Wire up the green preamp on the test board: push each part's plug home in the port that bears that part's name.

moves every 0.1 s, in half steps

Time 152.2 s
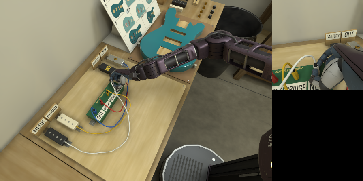C559 R475655349443570457439500580002t516529591i516549591m505538553r491536547l482535543e577610366

hold
Rt502524482i505478483
R501514496
R499514497
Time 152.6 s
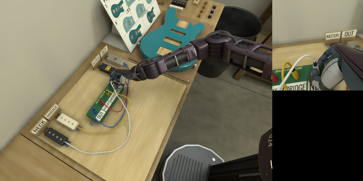C559 R475656349444571457439500580002t517529591i515549591m505538553r491536547l482535543e577610366

R499514497
hold
R501508496
hold
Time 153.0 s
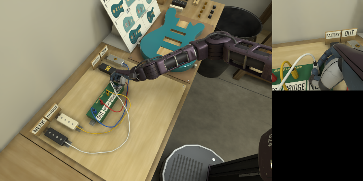C559 R475656349444571457439500580001t518529591i515549591m505538553r491536547l482535543e577610366

hold
hold
R501508496t499523482
hold
R499510494
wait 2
R499504494
R499500494
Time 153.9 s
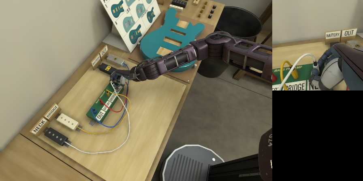C559 R475656349444571457440500580001t518529591i515549591m505538553r491536547l482535543e577610366

R499496494
R499494494
hold
hold
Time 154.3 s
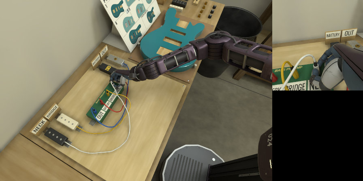C559 R475656349444571457440500580001t516530591i515549592m505538553r491536547l482535543e577610366

hold
R502498497
R502502497
R504504498
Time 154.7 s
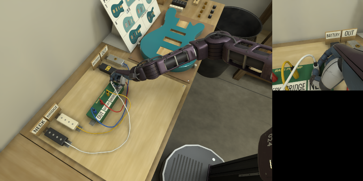C559 R475656349444571457439500580001t516530591i515549592m505538553r491536547l482535543e577610366

R502506497t500521484i505479484
R502510497t500523482i505477482
R502512497
hold
